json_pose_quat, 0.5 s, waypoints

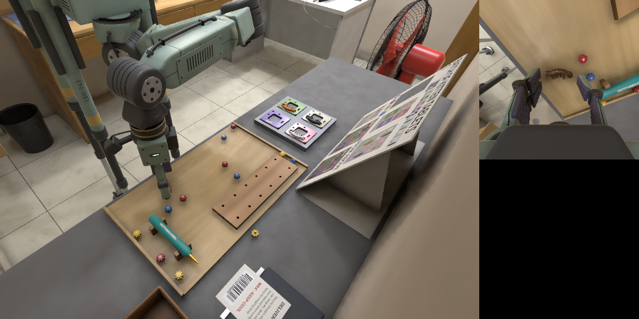R 612 -151 48, 0 0 -100, 90 -44 0, 65. Base. Camera 996 -302 520, -48 50 -72, 70 72 3
{"arm": {"position": [0.612, -0.151, 0.048], "rotation": [0.002, 0.848, 0.530, -0.001], "gripper": 0.065}, "base": [0.000, 0.000, 0.000]}

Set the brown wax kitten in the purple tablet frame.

{"arm": {"position": [0.611, -0.152, 0.026]}}
